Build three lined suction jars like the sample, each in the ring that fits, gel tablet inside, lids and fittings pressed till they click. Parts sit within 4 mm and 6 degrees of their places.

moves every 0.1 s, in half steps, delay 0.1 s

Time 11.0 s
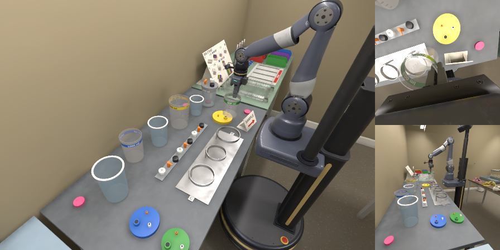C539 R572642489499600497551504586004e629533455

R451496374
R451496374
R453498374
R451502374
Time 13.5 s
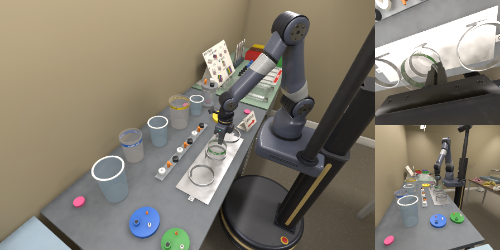C539 R549672431498600496550505586004e595542443

hold
hold
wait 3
R504498503
hold
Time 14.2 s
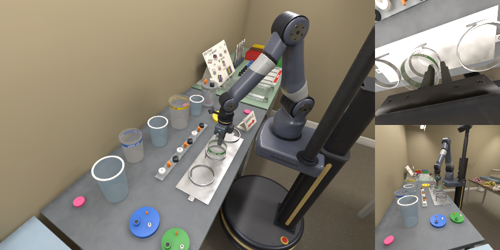C539 R549672431498600496550504586018e595542443

hold
hold
R502466500
R502432502
R496416511
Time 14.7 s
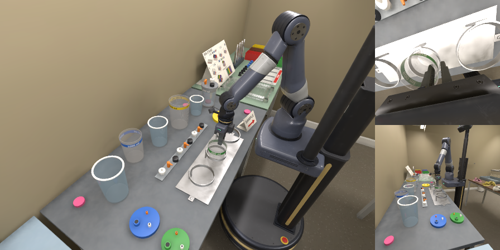C539 R550669431498600496550504586018e597541444

R487424528
R465436559
R448452590500500500503
R437466607
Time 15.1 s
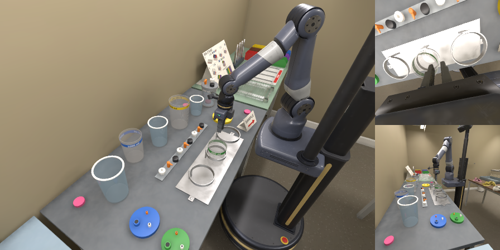C539 R546653438498600496550505586018e608537448

R434474612
R433478616
R433480616
R433482614
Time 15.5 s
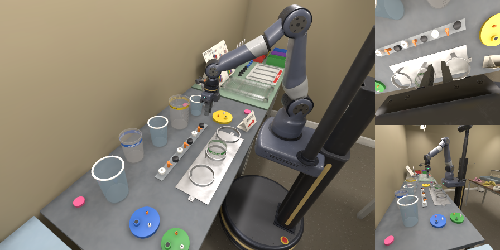C539 R531647461498600495550505586021e601539456

R434482612504500501503
R431480614
R434480612
R436486613
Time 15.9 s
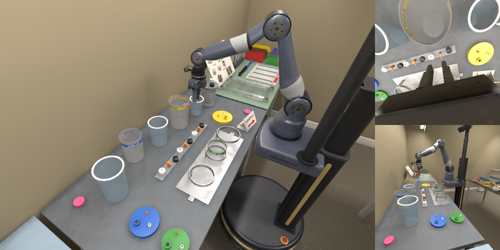C539 R517642485498600496550504586024e590545466

R441494603
R456516576
R474534542
R491536519
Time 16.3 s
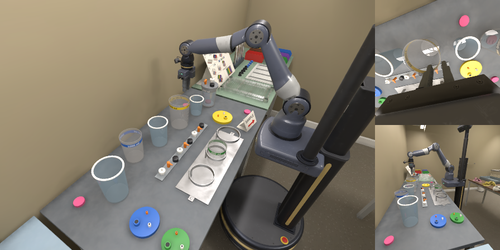C539 R504642506498600496550504586024e578556477

R499524504
R502512498
hold
hold
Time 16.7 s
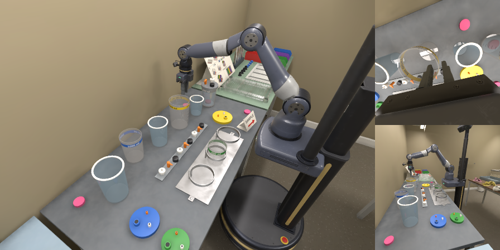C539 R502648509498600496550504586024e576559478

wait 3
R504498499
hold
R502498498
hold
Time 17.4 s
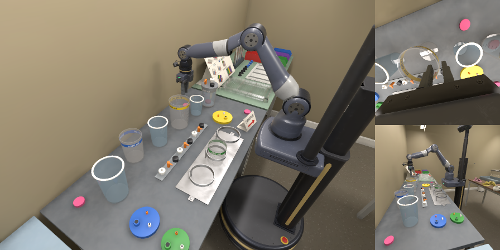C539 R502648509498600496550504586024e576559478

hold
R502524498
R502548498500498498500
R502550498
R502534500500500500500
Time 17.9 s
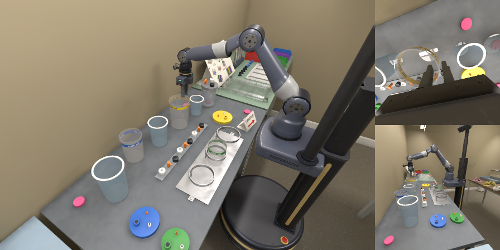C539 R502653508499600496550504587024e574561479

R504516501
hold
hold
R502498500500500500476
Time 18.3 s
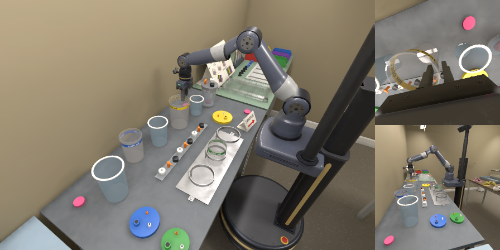C539 R502658508499600496550504587024e573562479

hold
hold
hold
hold
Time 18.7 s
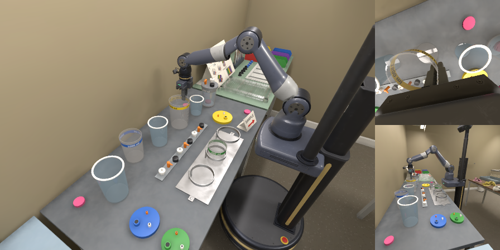C539 R502658508499600497550504587004e573563479

hold
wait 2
R511466494
R525434486
R552414470500496502500
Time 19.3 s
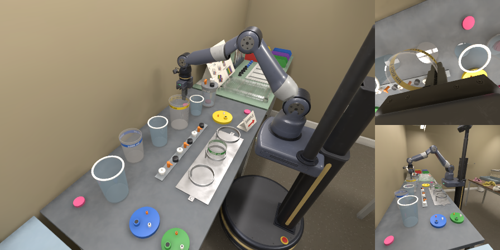C539 R503656508500600497550503587004e574561479

R581418455500494502500
R601432443500492500500
R608450438498492500500
R611464436498492500500
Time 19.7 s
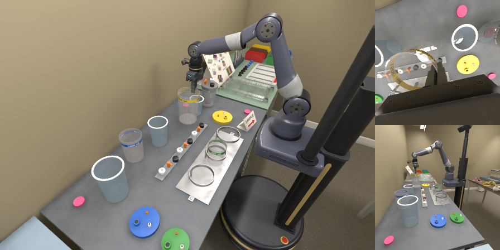C539 R518640499499600498546503589004e590546471

R613470434498492500500
R617476433498492500500
R619480433498492500500
R617486433498490500500
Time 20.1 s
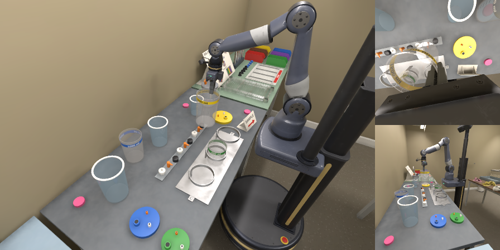C539 R542633485499600497541503591004e613535460

R611492436498492500500
R588506450498494500500
R559518466
R527522482498498498500
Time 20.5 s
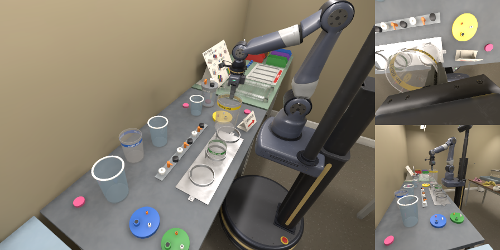C539 R565632472499600497535503594004e636532451

R509520495
hold
R500502502
hold
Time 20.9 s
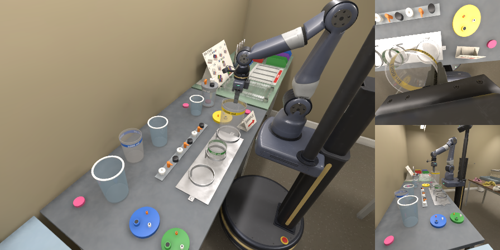C539 R569637470500600497534503594004e637532451

hold
R502498500
R502498500498500502500
R502516500
R502548498
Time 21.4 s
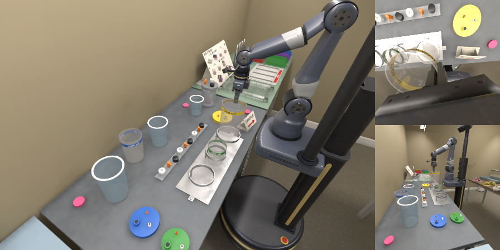C539 R569637470499600496534504594004e637532451

R502572498500500500500
R502580500
R502566500
R500540500
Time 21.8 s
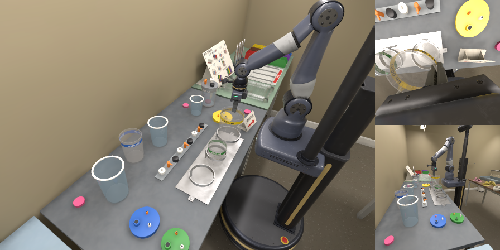C539 R569652469499600497534503594004e627533454

R500518500500500500514
R502506500
hold
hold
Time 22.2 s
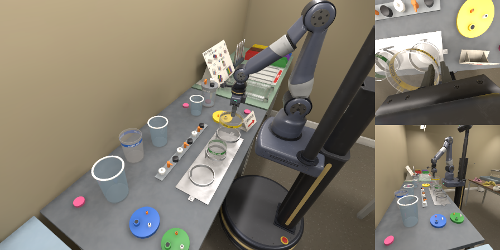C539 R569656469500600497534503594018e622533456

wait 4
R500500502
hold
R500500502
hold
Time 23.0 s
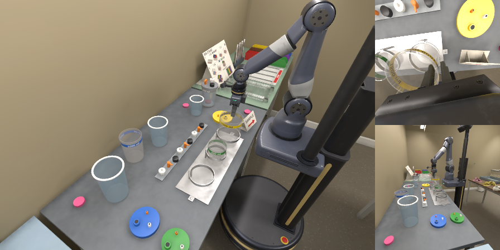C539 R569656470499600497534503594018e622533456

hold
R502466500
R500434502
R497428508
R486444520500500500507
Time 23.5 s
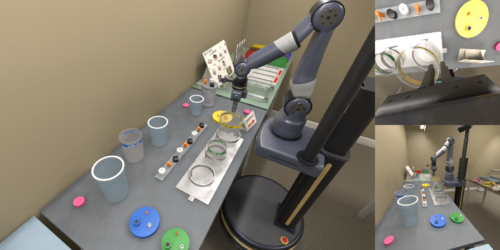C539 R569648470499600497535503594018e628533454

R461474548500504498500
R438500576500506498510
R425520592502508500500
R422526598502508500504
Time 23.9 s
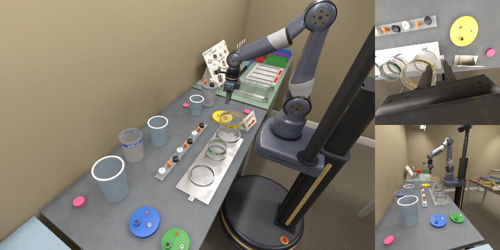C539 R559643482500600497537503593029e624533456

R420528600502508500500
R419530602502508500504
R422530600504510501500
R422532596504510501504
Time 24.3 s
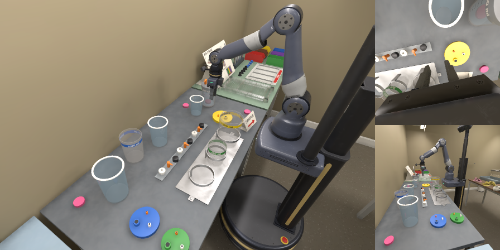C539 R542650503500600498543502590037e603540469

R423534594504508501500
R425538592502508500500
R443540571502506502500
R463538546502504502500
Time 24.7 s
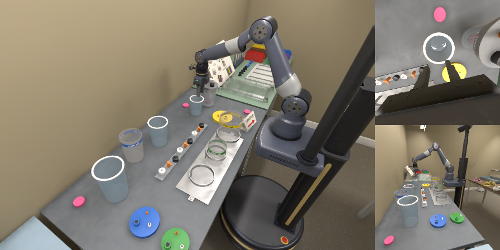C539 R525658523501600499549501587041e587553483

R482530521
R495524507
R502512500
hold
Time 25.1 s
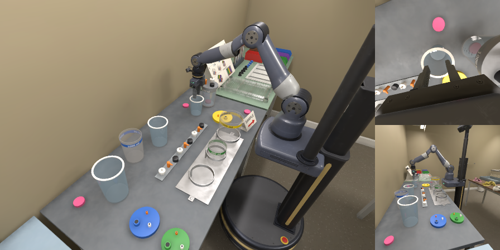C539 R522664527500600499550500587041e581559488

R502498498
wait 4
R502498498
hold
hold
hold
R504514499
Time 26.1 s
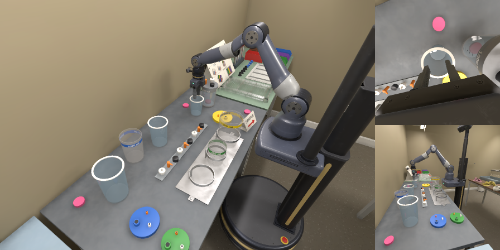C539 R522664527500600500550500587041e581559488

R505530497500500498500
R504532499
R502522498500500500516
R502510500
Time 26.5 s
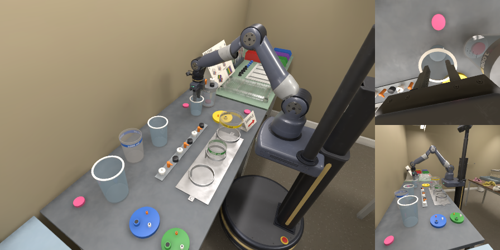C539 R522670527501600500550500587041e579561489

hold
hold
hold
hold
R505468485
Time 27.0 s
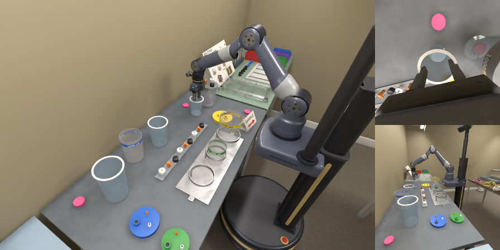C539 R522671527501600500550500587055e579562489

R509438469
R514418442
R518414420
R521414404
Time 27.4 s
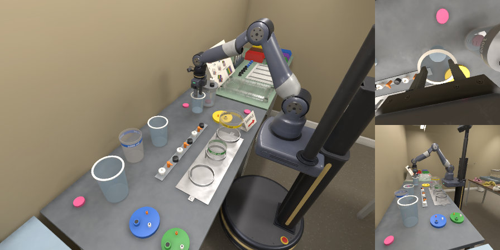C539 R524657518500600500550500587055e584555483

R523420401
R523422401
R524420397
R526422397
